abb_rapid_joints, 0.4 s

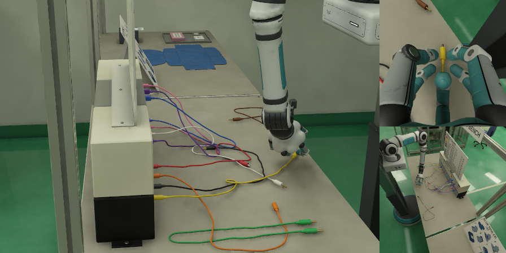R joints -24 81 110 -42 41 -27, 251 -34 45, -40 -65 -65, -23 76 -61, 29, tips 0 -25 147, 24 -8 146, 12 17 146, 13 -17 93, -19 -6 147. Torso joints 970. Base. Camera 771 1525 716, -12 -93 -35, -99 13 0
MoveAbsJ [-23.5,81.0,110.0,-41.7,40.5,-26.7], vmax, fine, tool0;
g_MoveTo 28.9;
Set_thumb [0.0,-24.9,146.8];
Set_index [23.6,-8.0,146.3];
Set_middle [12.4,17.0,146.1];
Set_ring [12.7,-17.2,93.4];
Set_little [-19.5,-6.2,146.6];
Set_torso [970.3];
Set_base [0.0,0.0,0.0];

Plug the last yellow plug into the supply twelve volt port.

MoveAbsJ [-21.4,85.0,109.6,-48.7,38.2,-21.6], vmax, fine, tool0;
g_MoveTo 29.0;
Set_thumb [0.0,-24.2,146.0];
Set_index [23.7,-8.1,146.3];
Set_middle [12.4,16.9,146.1];
Set_ring [12.5,-17.3,93.7];
Set_little [-19.3,-6.3,146.3];
Set_base [0.0,0.1,0.0];
